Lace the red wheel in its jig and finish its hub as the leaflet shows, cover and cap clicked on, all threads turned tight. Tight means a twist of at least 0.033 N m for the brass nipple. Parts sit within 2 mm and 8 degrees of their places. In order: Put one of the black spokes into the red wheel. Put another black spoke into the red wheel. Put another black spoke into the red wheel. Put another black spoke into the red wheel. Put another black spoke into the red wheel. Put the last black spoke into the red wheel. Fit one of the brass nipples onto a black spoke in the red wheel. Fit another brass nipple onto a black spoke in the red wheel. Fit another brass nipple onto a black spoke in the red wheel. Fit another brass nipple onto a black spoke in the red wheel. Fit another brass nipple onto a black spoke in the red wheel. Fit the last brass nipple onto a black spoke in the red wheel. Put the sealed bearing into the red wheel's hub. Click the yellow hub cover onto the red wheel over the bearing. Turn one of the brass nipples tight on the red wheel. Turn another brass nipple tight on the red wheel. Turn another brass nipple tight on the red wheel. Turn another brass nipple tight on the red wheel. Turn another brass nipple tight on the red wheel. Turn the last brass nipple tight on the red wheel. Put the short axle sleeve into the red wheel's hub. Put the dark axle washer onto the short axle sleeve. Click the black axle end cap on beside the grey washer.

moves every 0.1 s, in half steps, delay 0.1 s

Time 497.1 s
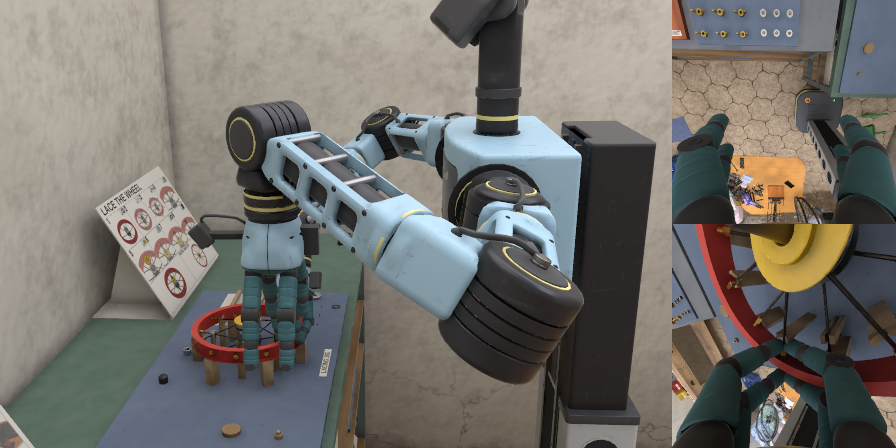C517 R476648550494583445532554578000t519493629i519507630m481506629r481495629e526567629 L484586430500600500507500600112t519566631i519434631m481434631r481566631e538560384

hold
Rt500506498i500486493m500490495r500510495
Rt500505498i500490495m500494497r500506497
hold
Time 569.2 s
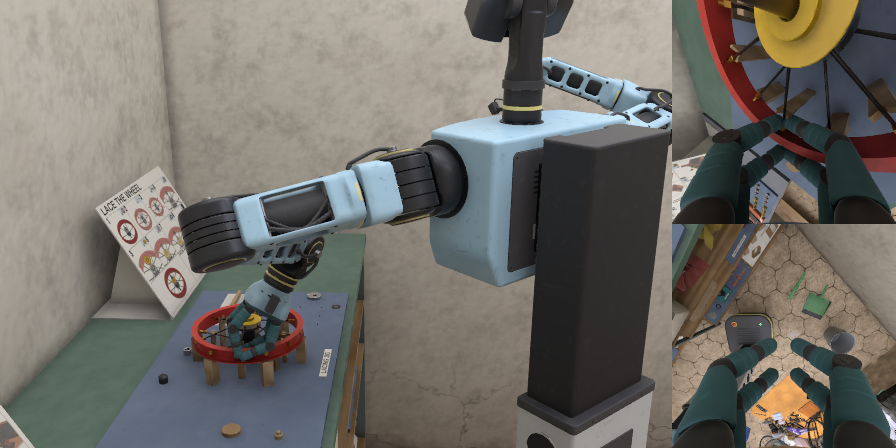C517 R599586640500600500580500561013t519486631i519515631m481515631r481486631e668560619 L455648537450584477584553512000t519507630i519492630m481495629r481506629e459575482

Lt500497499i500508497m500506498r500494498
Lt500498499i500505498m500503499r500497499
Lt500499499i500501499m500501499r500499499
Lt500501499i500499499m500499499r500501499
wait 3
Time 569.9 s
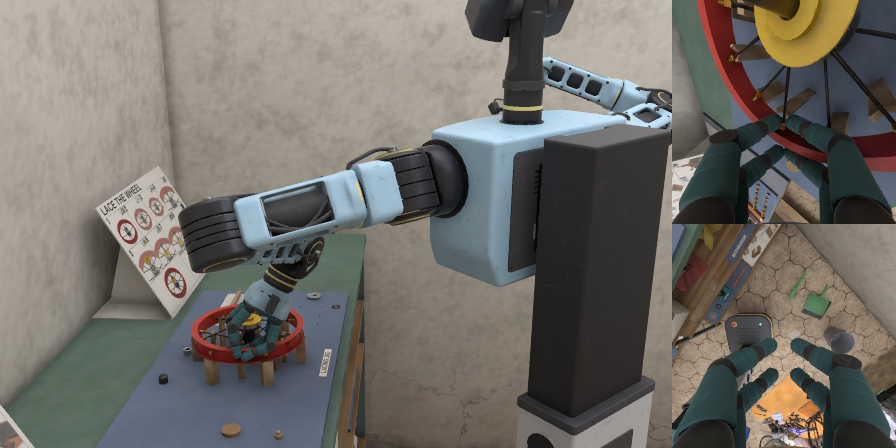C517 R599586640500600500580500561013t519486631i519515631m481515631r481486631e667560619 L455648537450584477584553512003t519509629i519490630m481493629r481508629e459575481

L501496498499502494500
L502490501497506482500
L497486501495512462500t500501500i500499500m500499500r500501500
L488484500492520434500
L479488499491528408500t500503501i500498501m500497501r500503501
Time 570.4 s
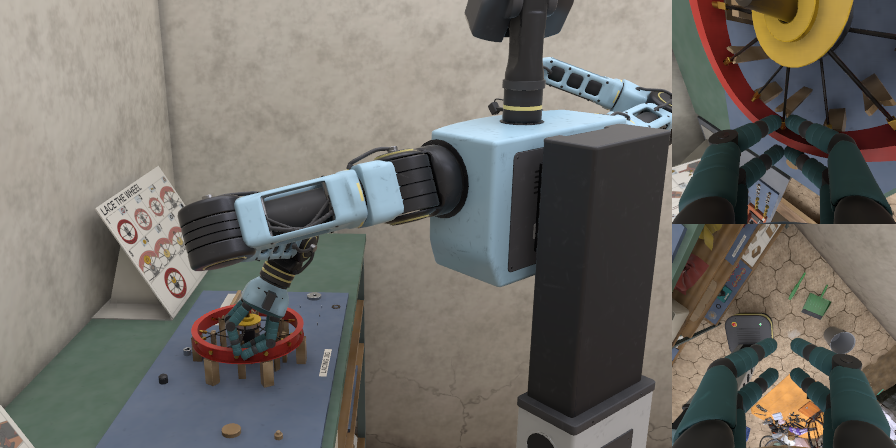C517 R599586640500600500580500561013t519486631i519515631m481515631r481486631e667560619 L455647537458588477589545509003t519509629i519490629m481493628r481508629e459574480

L473492502491536389500t500503501i500498501m500496502r500504502
L472498504497538380500i500500501m500498501r500502501
L474504505501536381500t500499500i500502499m500501500r500499500
L479510503504532392500t500501500i500501500m500499500r500501500
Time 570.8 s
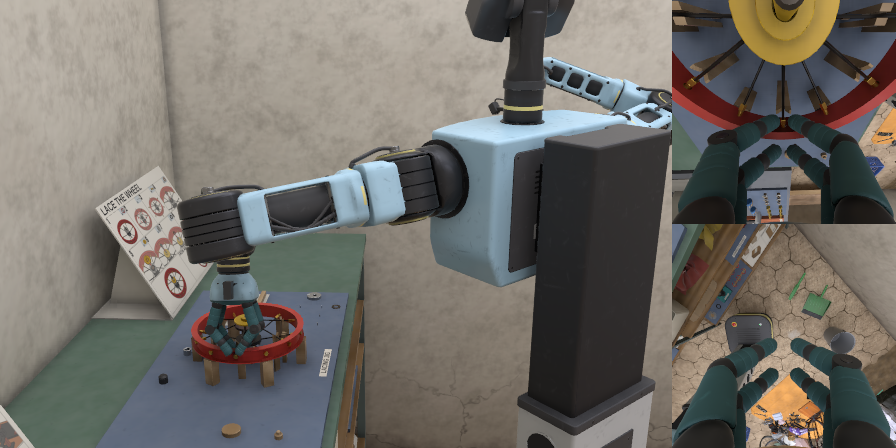C517 R600586639500600500580500561013t519486631i519515631m481515631r481486631e667560619 L452646537509596473599487489008t519512630i519488630m481489630r481511630e459571479

L489512503504526413500t500499500i500503499m500502500r500498500
L496512500503518438500
L500510496503512462500
L501506494501506479500t500502501i500498501m500498501r500502501
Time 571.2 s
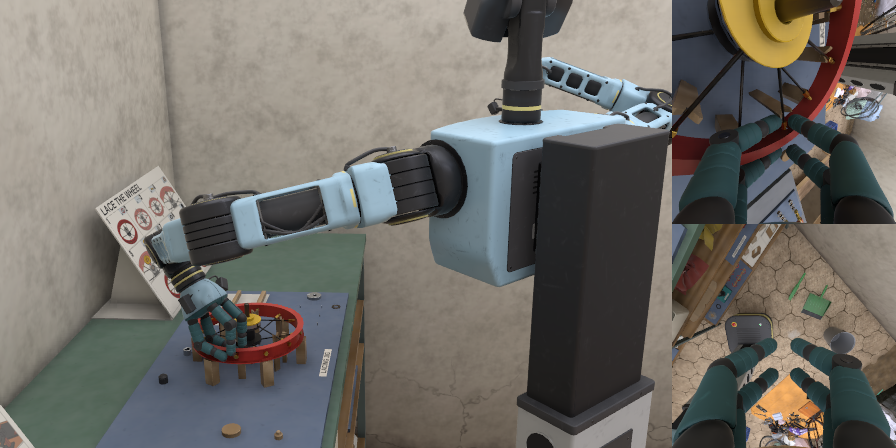C517 R599586640500600500580500561013t519486631i519515631m481515631r481486631e668560619 L450648537555578469574438474005t519511630i519490630m481491630r481510630e457577493

Lt500499500i500502500m500501500r500498500
hold
Lm500503499r500497499
Li500503499
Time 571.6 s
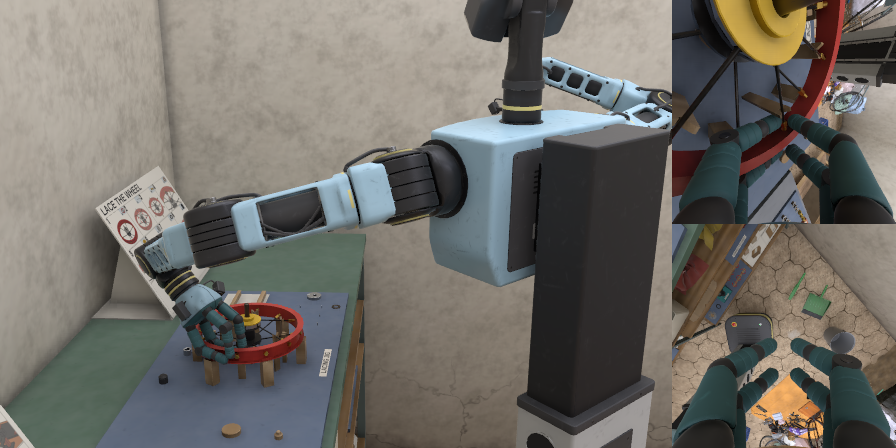C517 R599586639500600500580500561013t519486631i519515631m481515631r481486631e668560619 L450648537561572468567431472004t519511630i519490630m481492630r481508630e457579496

L503500499t500499500i500503499
hold
Lr500499500
Lt500499500i500503499
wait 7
Li500502500
Li500501500m500501500
L501498498501500503500t500501500i500499500m500499500r500501500
L501494498501498510500
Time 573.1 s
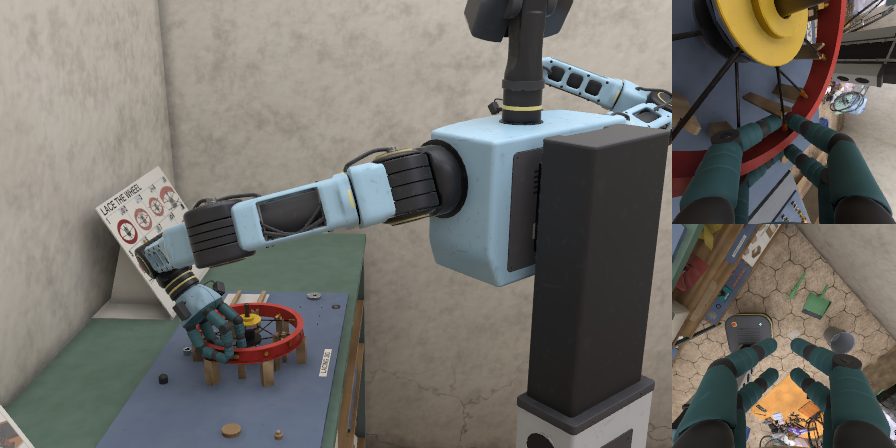C517 R599586639500600500580500561013t519486631i519515631m481515631r481486631e668560619 L450648537561573468567431472004t519510630i519490630m481493629r481507630e457579496

L500488500501496522500t500502500i500499500m500498500r500502500
L504484500499490539500t500502500i500498500m500498500r500502500
L507484500500484554500m500498500r500503500
L514486497500480564500m500497500r500503500
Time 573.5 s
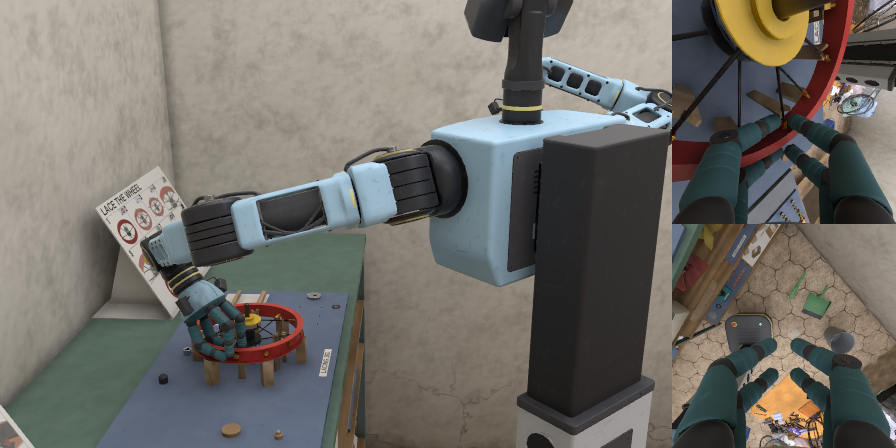C517 R599586639500600500580500561013t519486631i519515631m481515631r481486631e668560619 L450647537553579469575440474007t519512631i519489630m481491630r481509630e457577492

L517490496502478569500m500498501r500502501
L519494495503478570500m500498501r500502501
L518500497503480563500
L515504495503482552500i500500501m500499501
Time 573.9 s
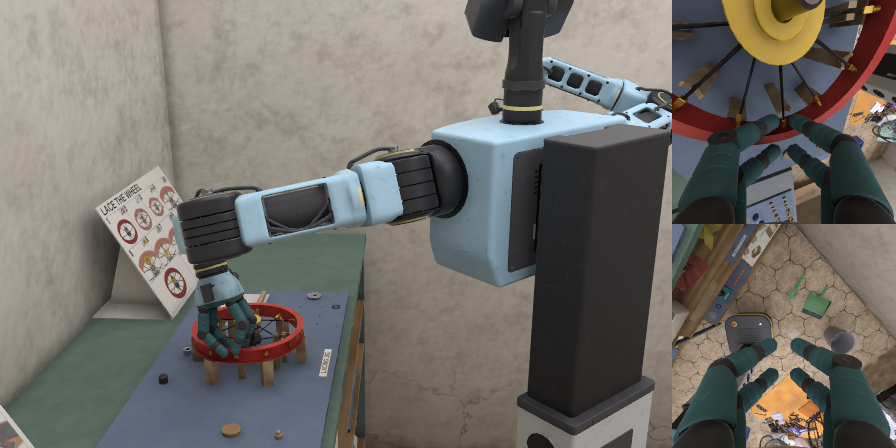C517 R599586639500600500580500561013t519486631i519515631m481515631r481486631e667560619 L451646537521594474596475484009t519513631i519487630m481488630r481512630e459572480

L510506495503488537500
L506506494502492523500
L503504495502496513500i500501500m500501500r500499500
Lt500498499i500505498m500505498r500496498
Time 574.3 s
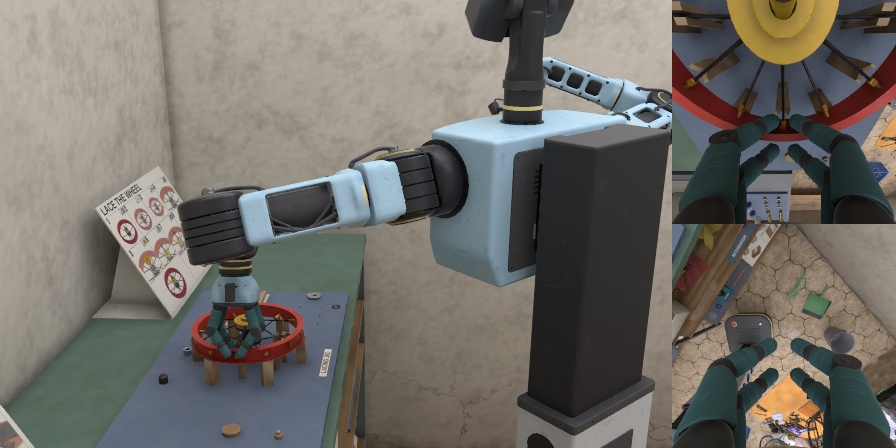C517 R599586640500600500580500561013t519486631i519515631m481515631r481486631e667560619 L453647536497597477600501493009t519513631i519487631m481487631r481512631e460571476

L502502497t500501500i500502499m500501499r500500501
Lt500498499i500505498m500504498r500496499
Lm500503499
Lr500497499
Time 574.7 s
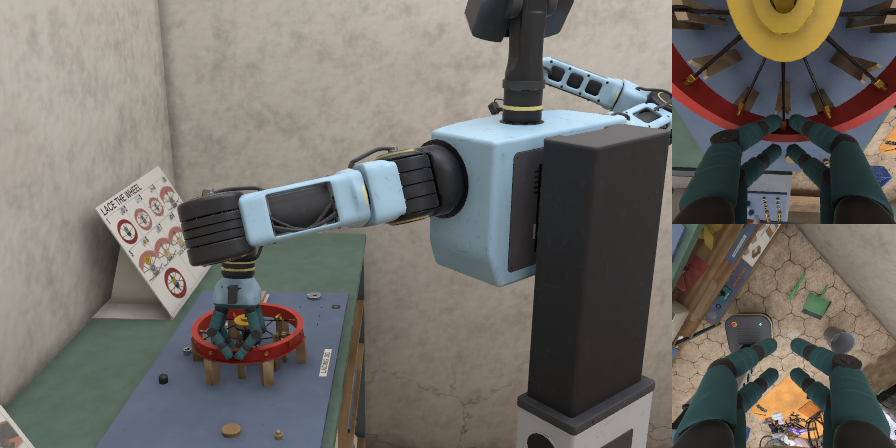C517 R599586639500600500580500561013t519486631i519515631m481515631r481486631e667560619 L453647536496597477600503493006t519513630i519490630m481490630r481511631e460571476

hold
L503498499
hold
hold
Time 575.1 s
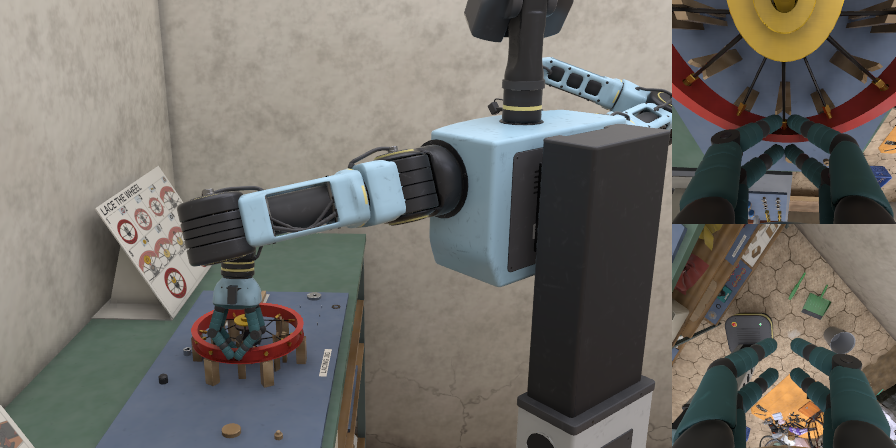C517 R599586639500600500580500561013t519486631i519515631m481515631r481486631e667560619 L453647536496597477600503493004t519511630i519491630m481493629r481508630e460571476

hold
hold
hold
hold
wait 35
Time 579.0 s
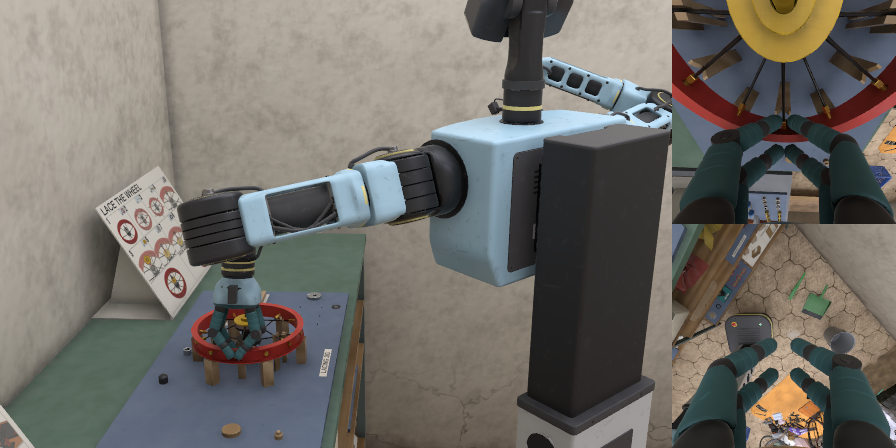C517 R599586639500600500580500561013t519486631i519515631m481515631r481486631e667560619 L453647536496597477600503493004t519511629i519491630m481493629r481508630e460571476

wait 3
Lt500497499i500507497m500505498r500495497
Lt500491497i500515493m500512494r500487494
Lt500487494i500523488m500519489r500480489
Li500522488
L504498498500498504500t500489495i500522488m500519490
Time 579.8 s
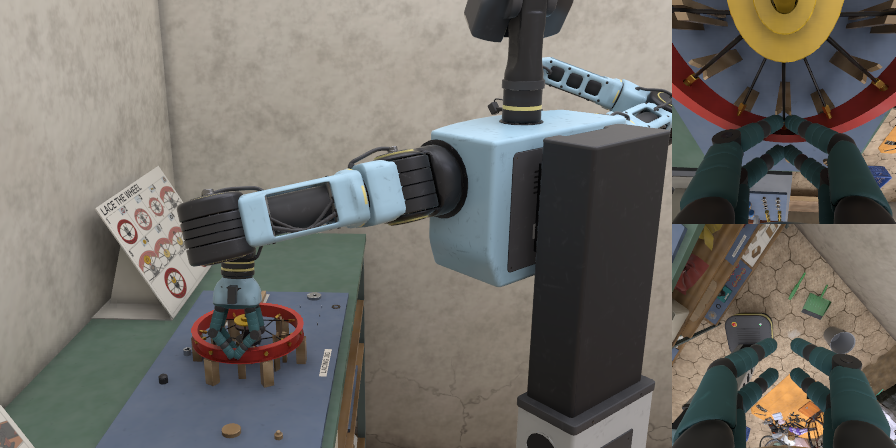C517 R599586639500600500580500561013t519486631i519515631m481515631r481486631e667560619 L453647536496597477600503493000t519508629i519492630m481495628r481506629e460571476

L506498499502496515500
L508498498503492530500
L513500498505486545500
L514502500506482558500e495506516
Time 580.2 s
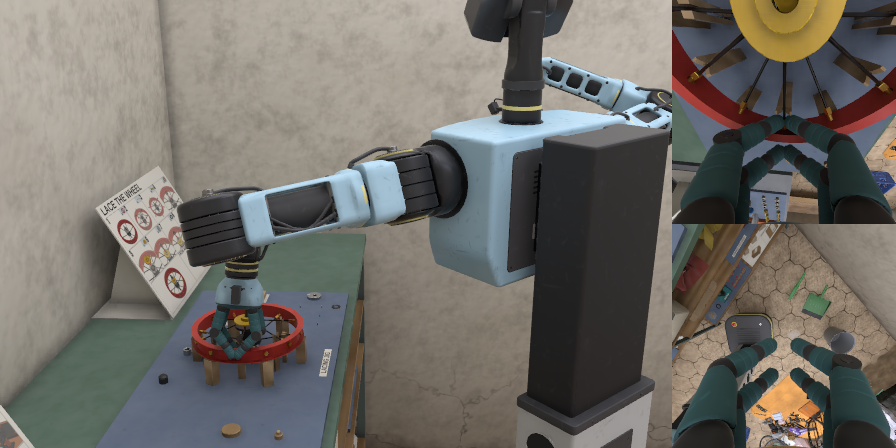C517 R599586639500600500580500561013t519486631i519515631m481515631r481486631e668560619 L453647536486596477599514496000t519508629i519493630m481495629r481506629e460571476

L516504501508480564500
L516504501508480566500
L516506501510480567500
L513506501510480563500
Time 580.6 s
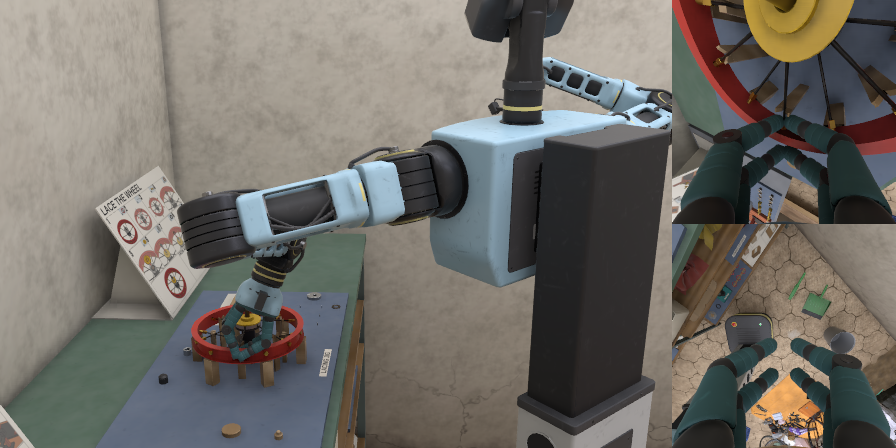C517 R599586639500600500580500561013t519486631i519515631m481515631r481486631e667560619 L454648536454586477587549509000t519507629i519492630m481495629r481506629e459574481

L512506500509484553500
L509504501506488539500
L507502500504494524500
L503500499501500506500
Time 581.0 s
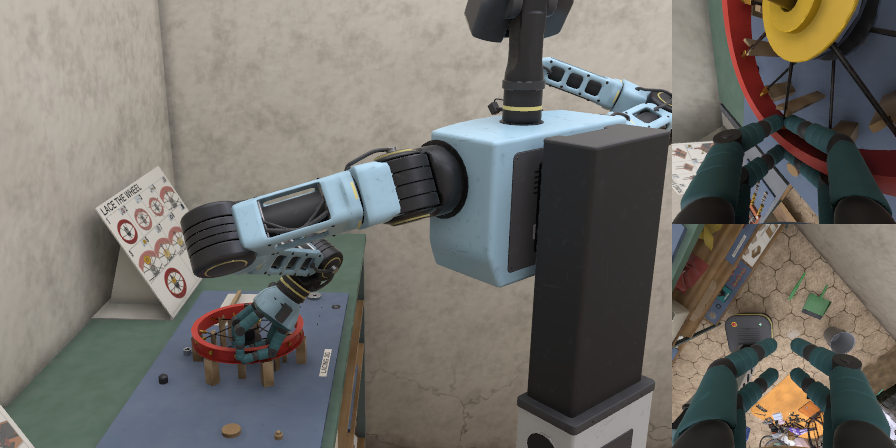C517 R599586640500600500580500561013t519486631i519515631m481515631r481486631e667560619 L455648536434572476569570518000t519507629i519492630m481495629r481506629e458579487

L501498498498506485500
L497496498494510468500
L497494498492512460500
L497494498494512464500
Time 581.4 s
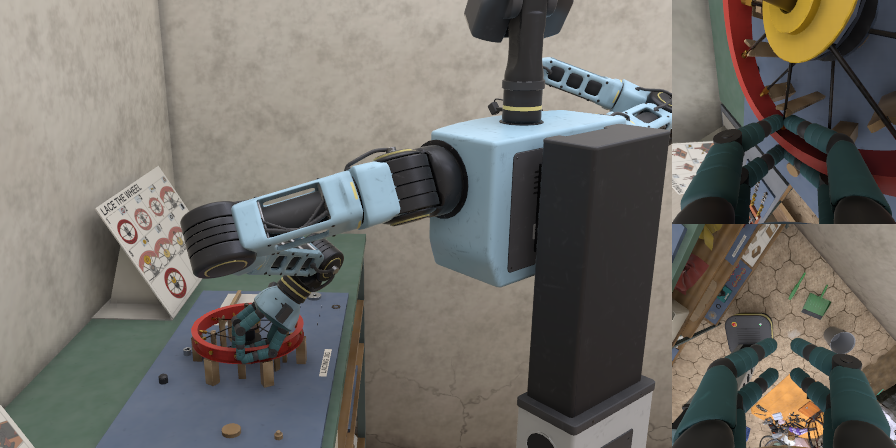C517 R599586640500600500580500561013t519486631i519515631m481515631r481486631e667560619 L455648536438575477573566517000t519507629i519492630m481495629r481506629e458578486

L498496499497508475500
hold
hold
hold
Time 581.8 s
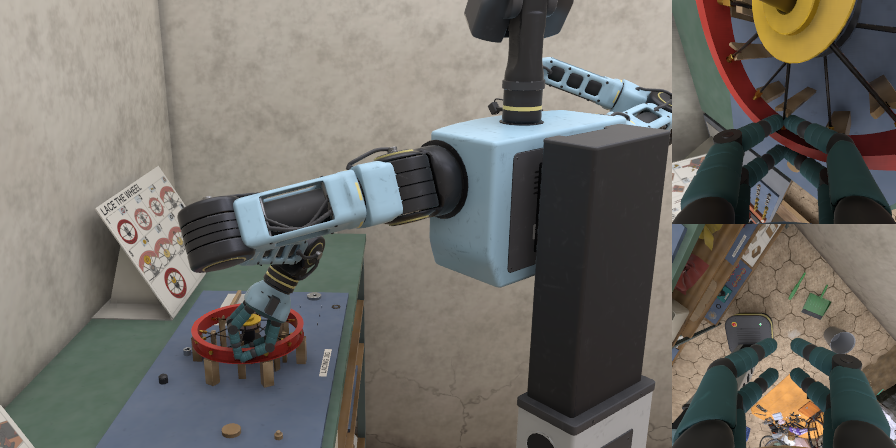C517 R599586639500600500580500561013t519486631i519515631m481515631r481486631e667560619 L455648536450584478584553511000t519507629i519492630m481495629r481506629e459575481

Lt500491496i500520489m500516491r500484491
Lt500496498i500509496m500507497r500493497
Lt500501500i500499500m500499500r500501500
L503494499498502492500t500501500i500499500m500499500r500501500
L502488501497506479500
L494486501493516451500t500502500i500499500m500499500r500501500
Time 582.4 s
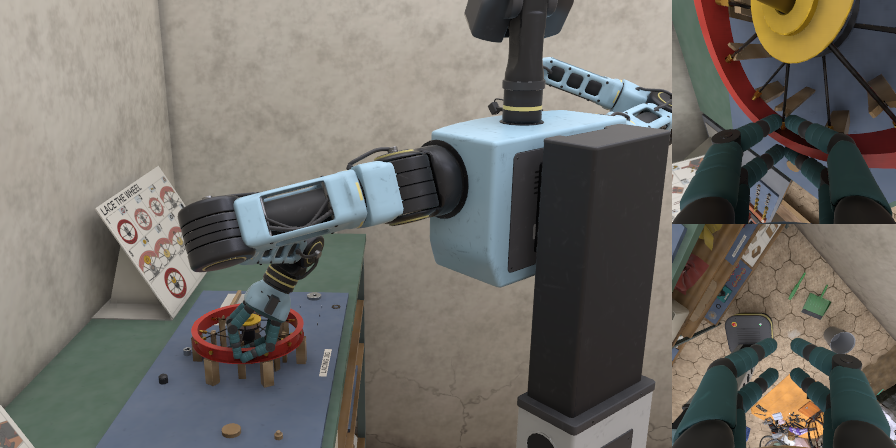C517 R599586639500600500580500561013t519486631i519515631m481515631r481486631e667560619 L455648536451584478585552511002t519509629i519490631m481494629r481508629e459574481

L486484500491524424500
L477488500490532399500t500501500
L470492503493536385500t500498499i500502499m500501499r500499499
L471500505497536380500t500500501i500499500m500498501r500501501
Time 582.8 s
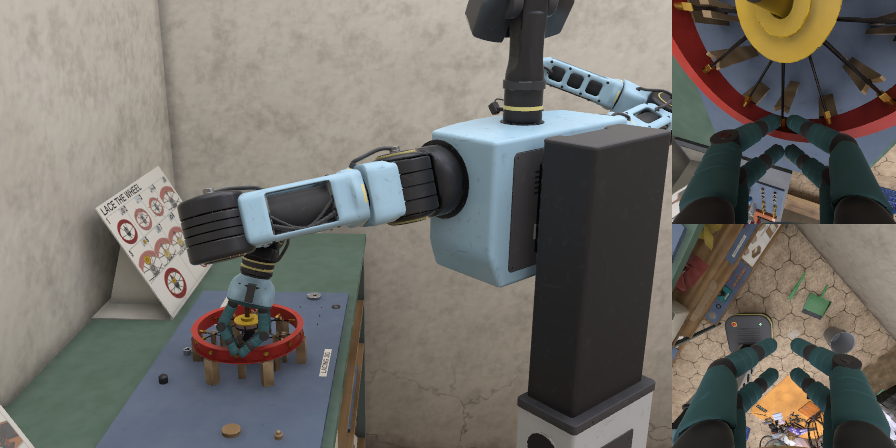C517 R600586639500600500580500561013t519486631i519515631m481515631r481486631e667560619 L453646536491596475600508494005t519510629i519489631m481493629r481509629e459571478

L474508507500534382500t500502501m500496501r500503501
L483512504503530401500t500503502m500495502
L492514502504524422500r500503501
L498512496504516448500
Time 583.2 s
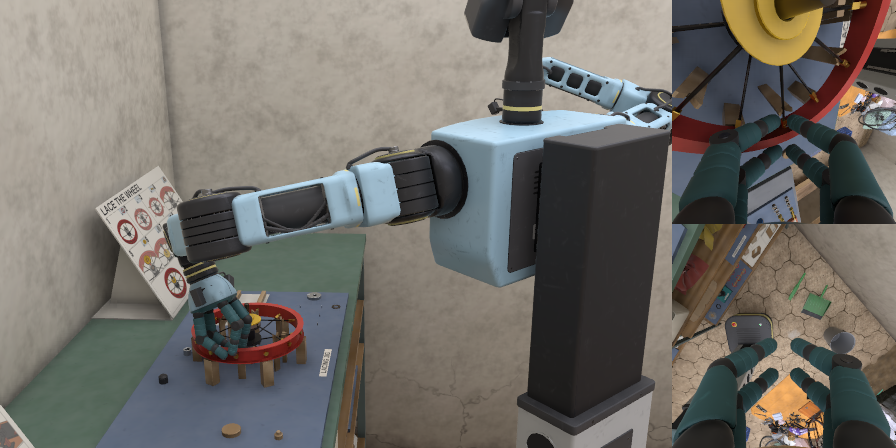C517 R599586640500600500580500561013t519486631i519515631m481515631r481486631e667560619 L450647537542585470584451478007t519511630i519488631m481490630r481510630e457574488

L501508494501510468500t500499501i500501501m500501501r500499501
L503504495t500498499i500504499m500504499r500497499
Lt500497499i500505498m500505498r500495498
Lt500497499i500505498m500505498r500495498
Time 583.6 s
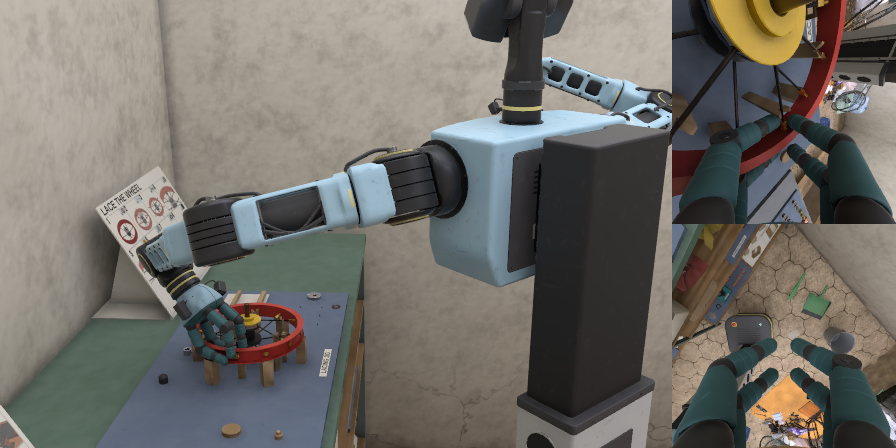C517 R599586639500600500580500561013t519486631i519515631m481515631r481486631e668560619 L450648537560573467567432471006t519511631i519489631m481489631r481511631e457579496

Lr500497499
hold
hold
hold
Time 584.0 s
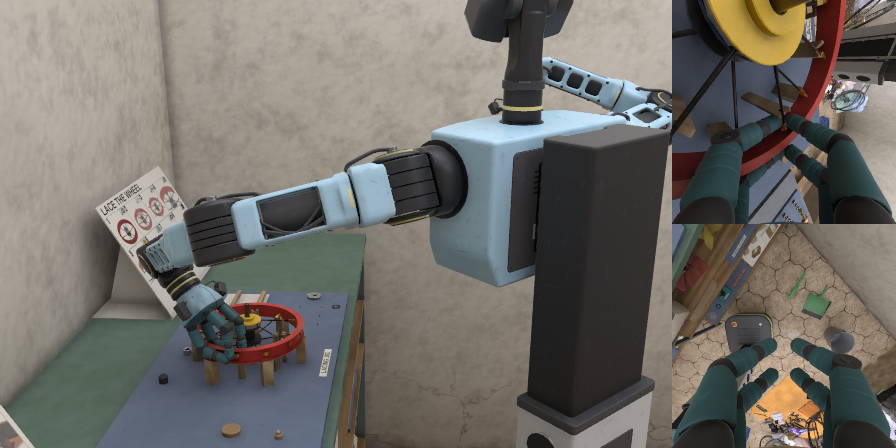C517 R599586639500600500580500561013t519486631i519515631m481515631r481486631e668560619 L450648537560573467567432471003t519510630i519490630m481493629r481507629e457579496

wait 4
Lt500499500i500502500m500501500r500499500
Lt500499500i500501500m500501500r500499500
L501498498499498502500t500502500i500498500m500498500r500502500
L499494502500496507500
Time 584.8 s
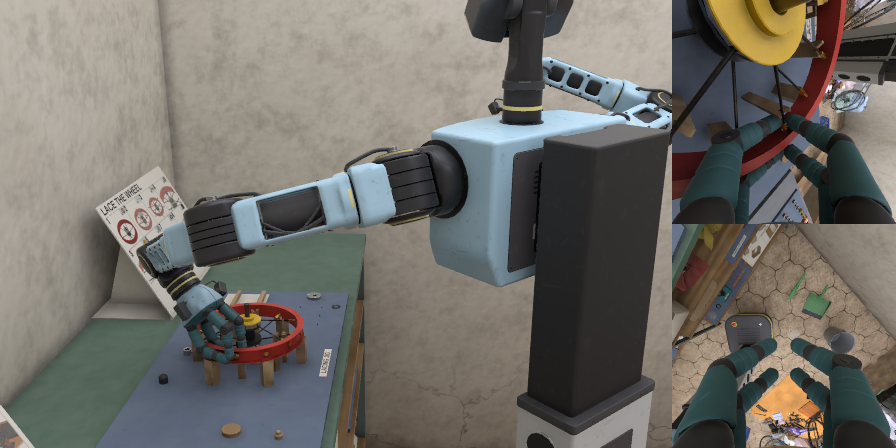C517 R599586640500600500580500561013t519486631i519515631m481515631r481486631e668560619 L450648537560573467567432471003t519510631i519490631m481493630r481507630e457579496

L498488503500492519500t500501500i500499500m500499500r500501500
L501484503501488536500t500502500i500498500m500498500r500502500
L504484500501484552500m500497500r500502500
L511486497500480564500t500502500i500498500m500496501r500504501
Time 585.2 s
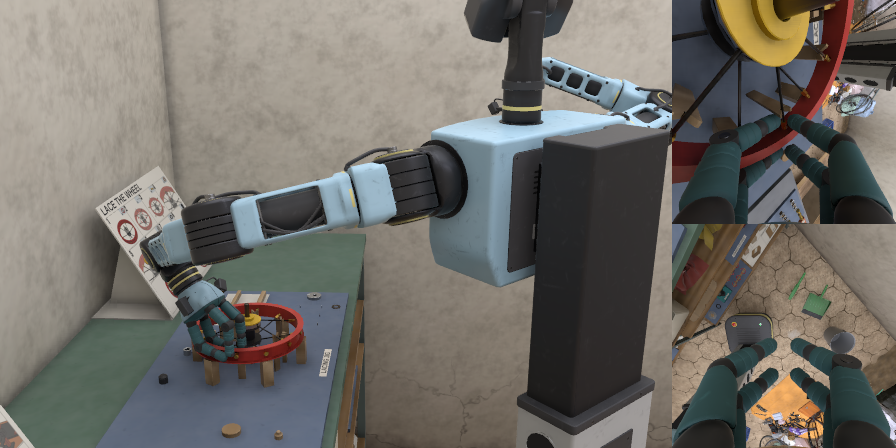C517 R599586640500600500580500561013t519486631i519515631m481515631r481486631e667560619 L450647537554578469575439474007t519511631i519488631m481491630r481509630e457577493

L517488496502478569500t500500501i500500501m500498501r500502501
L519494495502478569500m500498501r500502501
L519500495502478565500
L517504496502482553500
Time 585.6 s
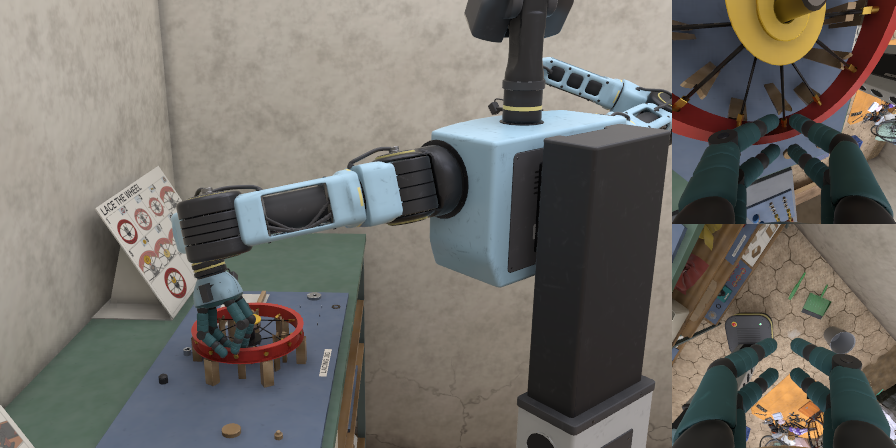C517 R599586639500600500580500561013t519486631i519515631m481515631r481486631e667560619 L451646537522594474595473484009t519513631i519487631m481488630r481512630e459572481

L512506496504488540500
L506506494503492525500
L504506493t500498499i500503499m500501500
L501502494501498506500t500495499i500507498m500504499r500496499
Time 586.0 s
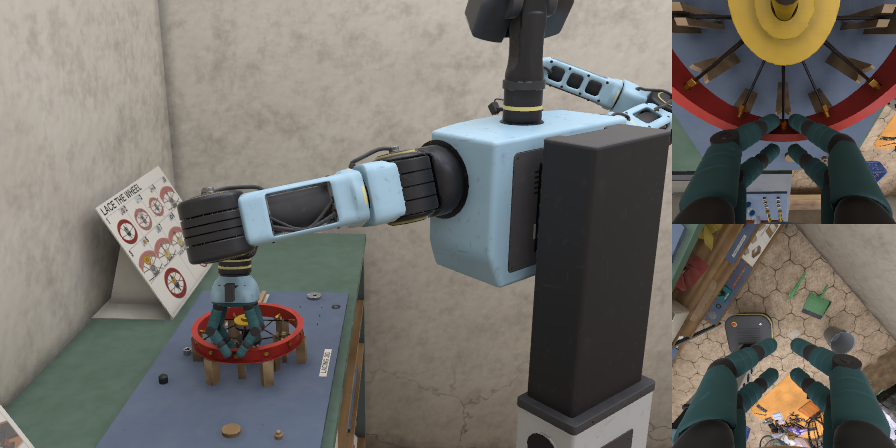C517 R599586640500600500580500561013t519486631i519515631m481515631r481486631e667560619 L453647536497597476600501493008t519512632i519488632m481488631r481512631e460571476

Lt500499499i500502499m500500501r500501500
L501500498t500497499i500505498m500504499r500496499
hold
hold
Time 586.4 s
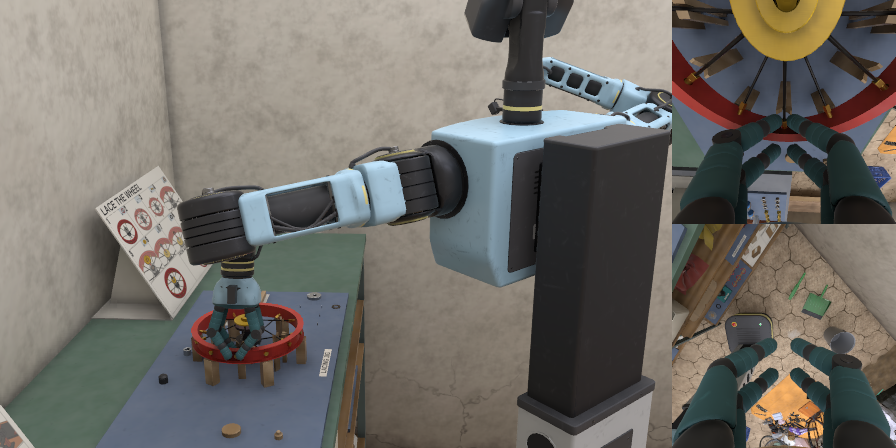C517 R599586639500600500580500561013t519486631i519515631m481515631r481486631e667560619 L453647536496597477600503494003t519510630i519491631m481490631r481511630e460571476

hold
Lt500496498i500508497m500505498r500495498
Lt500490496i500516493m500512494r500487494
Lt500485493i500523487m500520489r500480489
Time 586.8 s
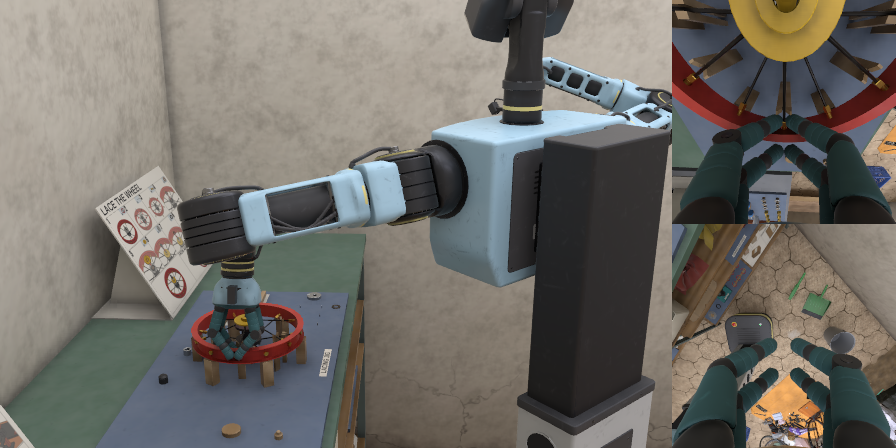C517 R599586639500600500580500561013t519486631i519515631m481515631r481486631e667560619 L453647536496597477600503494001t519509630i519491630m481493630r481508629e460571476

Li500523487
L503498499501498503500t500485493i500523487r500482489
L506500499500496514500
L507500500502490527500
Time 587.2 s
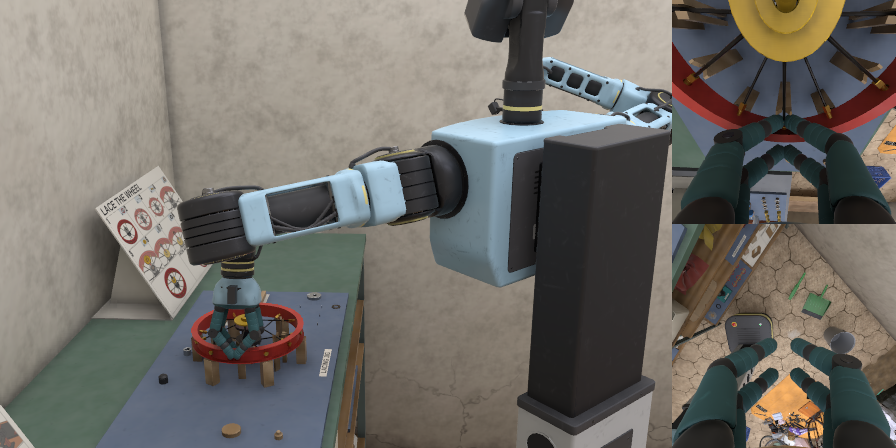C517 R599586639500600500580500561013t519486631i519515631m481515631r481486631e667560619 L453647536495597477600504494000t519507630i519492630m481495629r481505629e460571476

L510502499503486544500
L513502498505482557500
L514502500508480564500e492510524
L514504500508480566500e490520539
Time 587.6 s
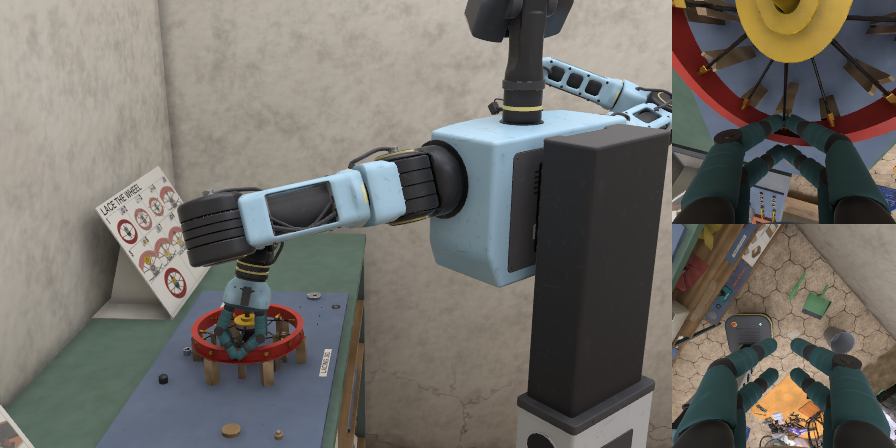C517 R599586639500600500580500561013t519486631i519515631m481515631r481486631e667560619 L453648536476594477597525501000t519507630i519492630m481495629r481505628e460572476

L513506501510480567500
L512506500509480565500
L511506502508484555500
L509504501505488541500
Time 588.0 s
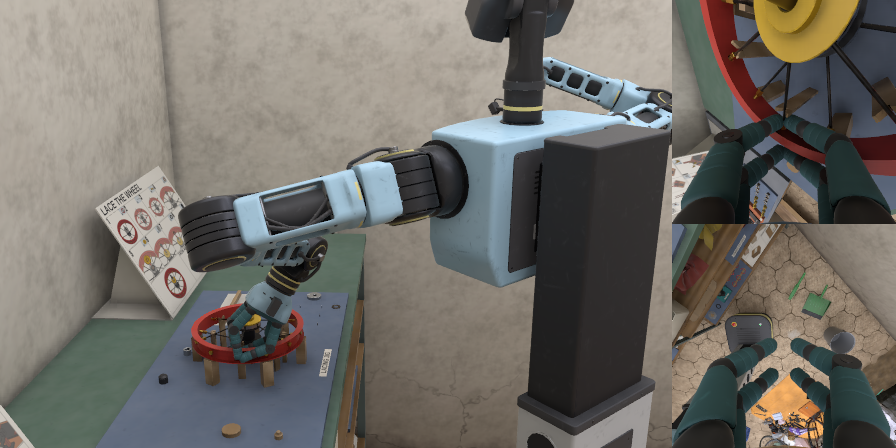C517 R599586640500600500580500561013t519486631i519515631m481515631r481486631e667560619 L455648536444580477579560515000t519507630i519492630m481495629r481505628e458576483

L506502499504494524500
L504500498501498506500
L499498497498504485500
L497496498493510470500
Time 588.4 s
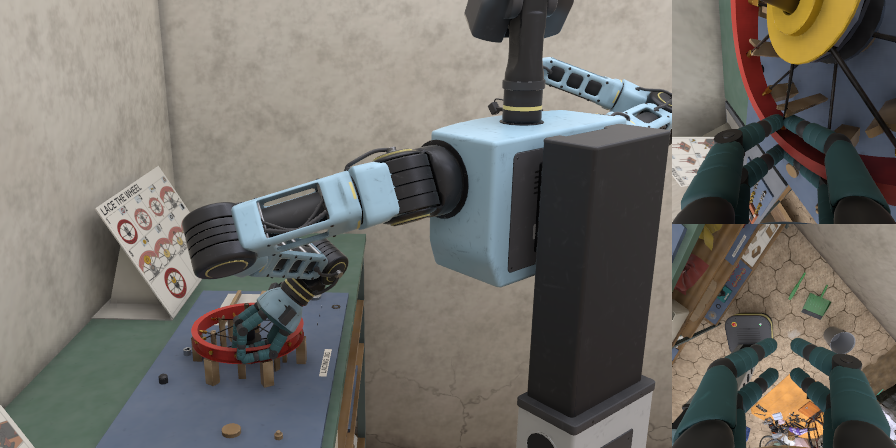C517 R599586640500600500580500561013t519486631i519515631m481515631r481486631e667560619 L455649537432570476567572521000t519507630i519492630m481495629r481505628e458580489

L495494497494512461500
L495494497494512461500
L497496498498508473500t500487493i500525486
hold
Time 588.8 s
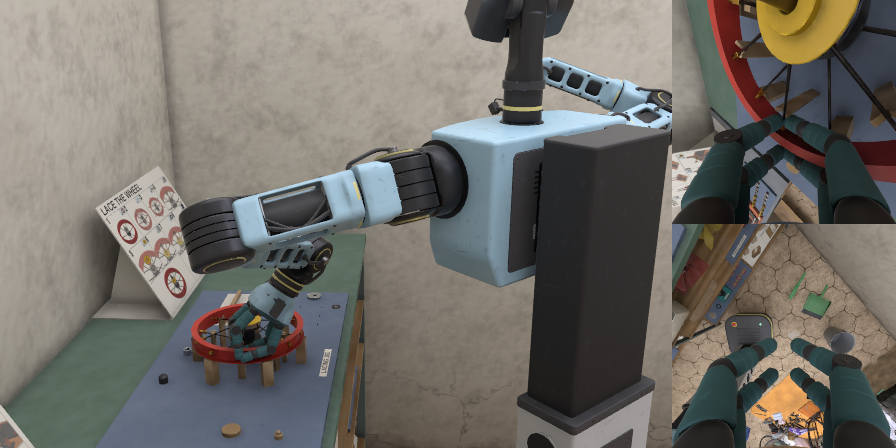C517 R599586639500600500580500561013t519486631i519515631m481515631r481486631e667560619 L455648536448582477582556513000t519507630i519492631m481495629r481505628e459575482

hold
hold
Lt500488494i500522488m500517491r500484491
Lt500495497i500510495m500508496r500492496
Lt500501500i500499500m500499500r500501500
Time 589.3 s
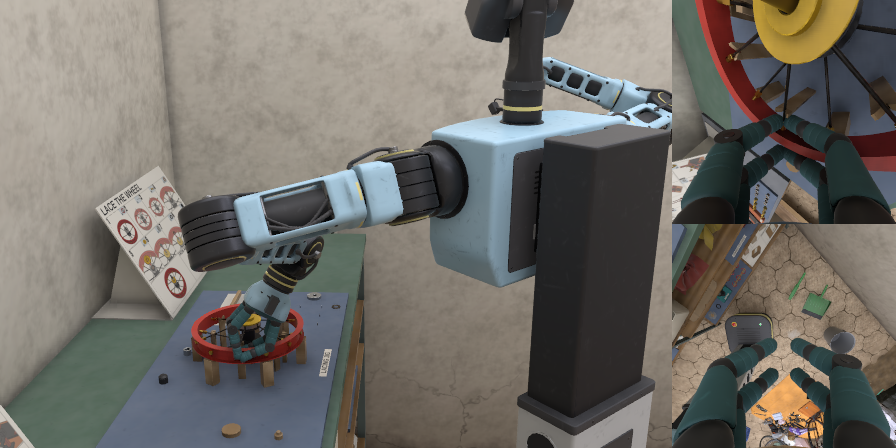C517 R599586639500600500580500561013t519486631i519515631m481515631r481486631e667560619 L455648536450584478584553512000t519507630i519492631m481495629r481505629e459574481

Lt500502500i500497500m500497500r500503500
Lt500502500m500498500r500501500
hold
hold
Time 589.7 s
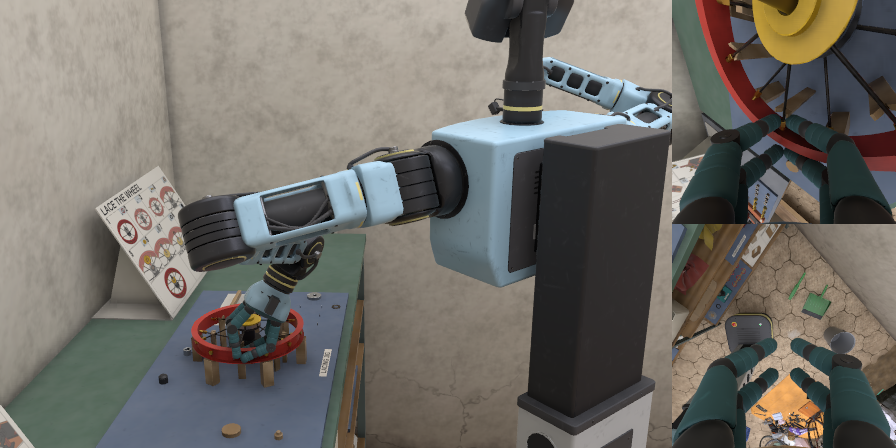C517 R599586640500600500580500561013t519486631i519515631m481515631r481486631e667560619 L455648536450584478584553512004t519509630i519489631m481492629r481508629e459575481

L500494500498502492500
L501488503497506479500t500502500i500499500m500499500r500501500
L493486503493514454500i500498500
L487486502492524426500t500503501m500497501r500504501
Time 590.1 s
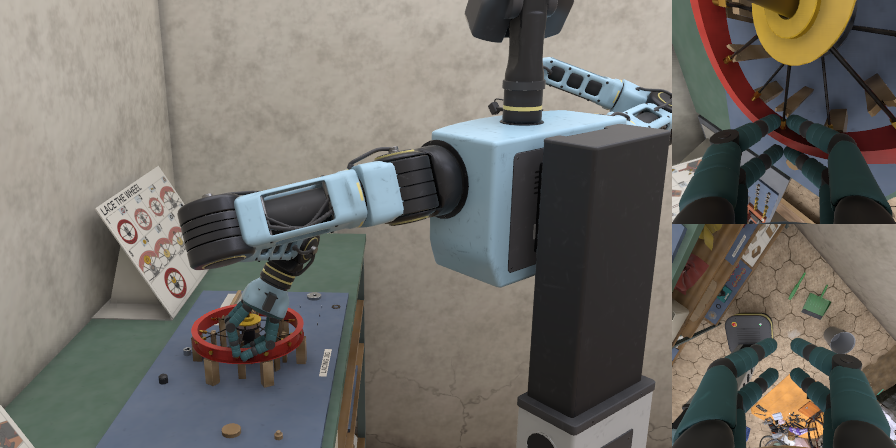C517 R599586640500600500580500561013t519486631i519515631m481515631r481486631e667560619 L455647537459588477590543508007t519511630i519488631m481491629r481508629e459573480

L478488501491532400500i500498501m500496502r500505502
L473492502493536385500i500499500
L472498504497538380500
L474506505500536382500
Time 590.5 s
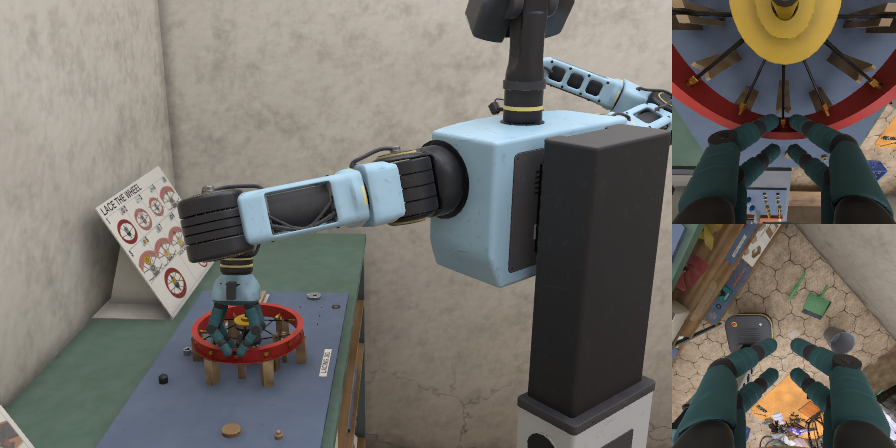C517 R600586639500600500580500561013t519486631i519515631m481515631r481486631e667560619 L452646537506596474599491490010t519513631i519487631m481488631r481512630e459571478

L481512505502530398500i500501500
L490514501506522419500
L498512496503516446500
L501508494503510469500t500498500i500502500m500502500r500499500
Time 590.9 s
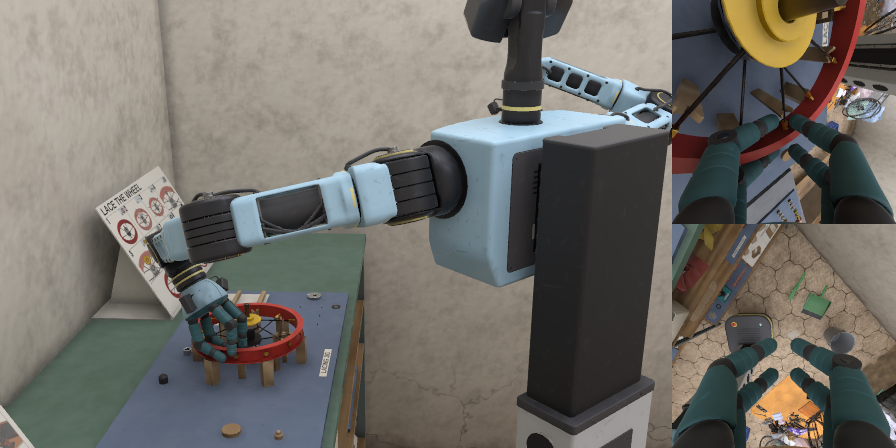C517 R599586640500600500580500561013t519486631i519515631m481515631r481486631e667560619 L450648537554578469575439475009t519513631i519487631m481488631r481513631e457576491

L503504495501506484500t500498499i500504499m500504499r500497499
Lt500497499i500504498m500505498r500495498
Li500504498
Lt500498500i500503499m500503499r500497499
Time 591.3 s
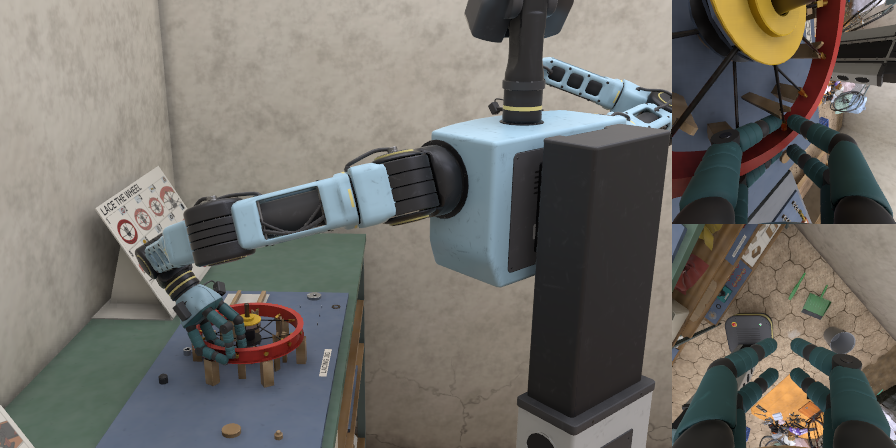C517 R599586639500600500580500561013t519486631i519515631m481515631r481486631e668560619 L450648537561572467567431472004t519511630i519490630m481491630r481510630e457579496

hold
hold
Li500503499m500501500r500499500
hold
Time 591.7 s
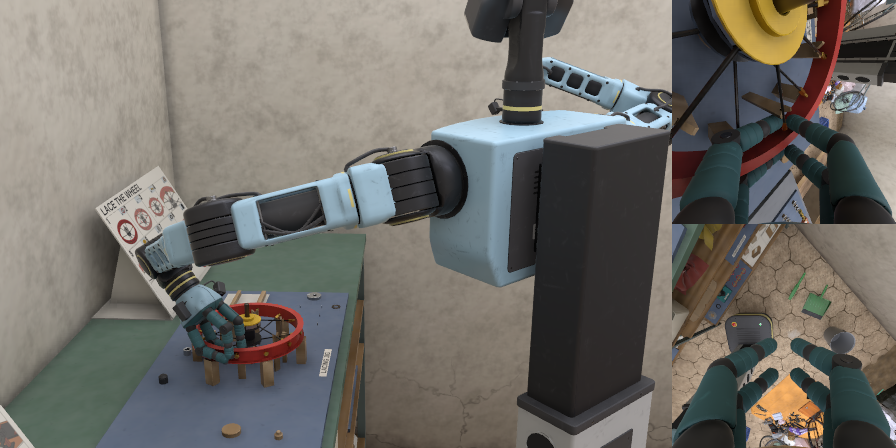C517 R599586639500600500580500561013t519486631i519515631m481515631r481486631e668560619 L450648537560573467567431472003t519510630i519491630m481493629r481508629e457579496

Lt500498499
Lm500501500
Lt500497499i500505498m500504499r500496499
Lt500494498i500510496m500508497r500492497
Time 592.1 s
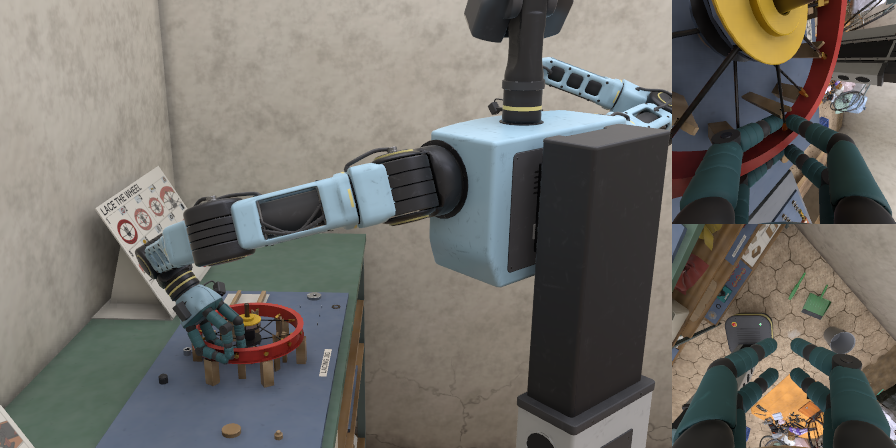C517 R599586640500600500580500561013t519486631i519515631m481515631r481486631e668560619 L450648537560573467567431472002t519509630i519491630m481493630r481508629e457579496

L502500497500498504500
L502498497499496516500r500492497
L505494496500490531500m500507497
L508492495500486549500
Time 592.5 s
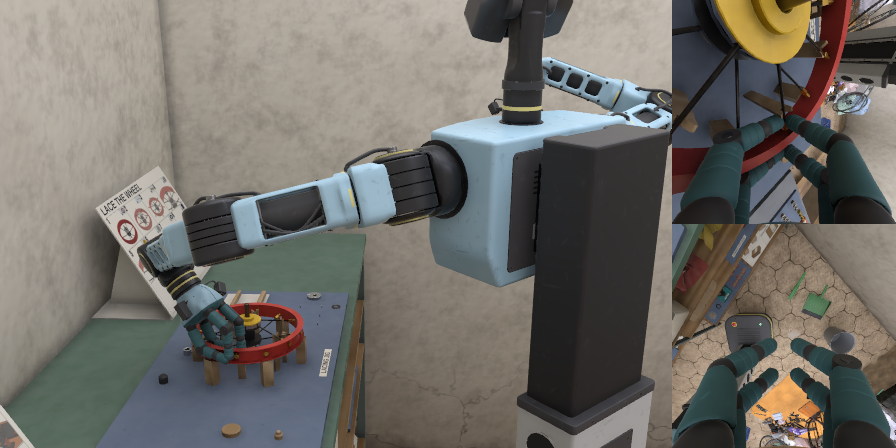C517 R599586640500600500580500561013t519486631i519515631m481515631r481486631e668560619 L450649537557576468571435473000t519509630i519492630m481494629r481506629e457578495

L512492496500480564500t500494497i500509496m500508496
L515492495501478574500t500492496i500512495m500511495r500490495
L517492496503476575500t500490495i500514493m500513493r500487493
L517494496505476576500t500489495i500517492m500515492r500485492
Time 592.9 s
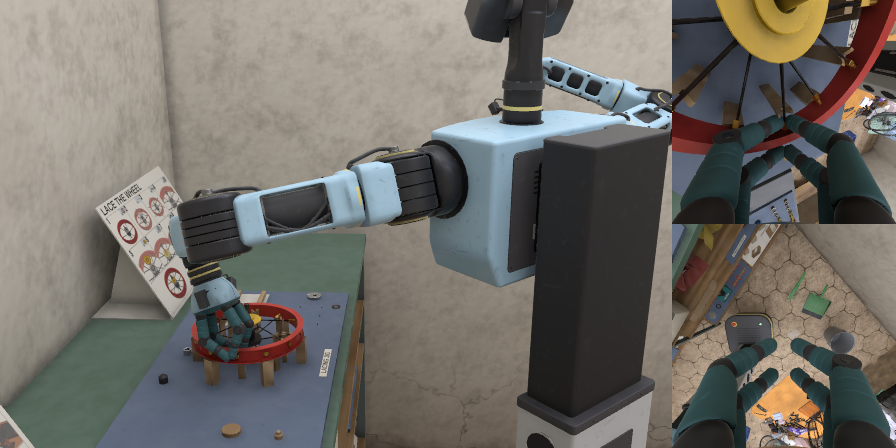C517 R599586639500600500580500561013t519486631i519515631m481515631r481486631e668560619 L451648536528592473593466482000t519508630i519492630m481495629r481506629e458573484

L515496498505474576500t500488494i500520489m500517490r500483490
L515500498505474576500t500487494i500522488m500520489r500481489
L515502498506476577500t500486493m500520488
L515504498507476575500r500481489e496510514
